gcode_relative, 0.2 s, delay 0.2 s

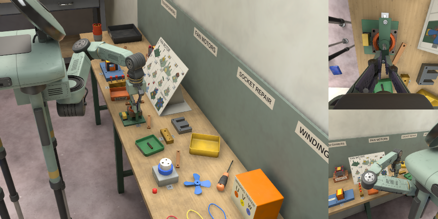R 524 28 91, 0 0 -100, 100 6 0, 7. Base. Camera 186 -1276 1037, 28 76 -58, 95 -32 3

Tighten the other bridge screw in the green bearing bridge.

G91 G1 X2.2 Y-1.8 Z-0.1 A0.2 B-0.1 C-24.8 S0.3
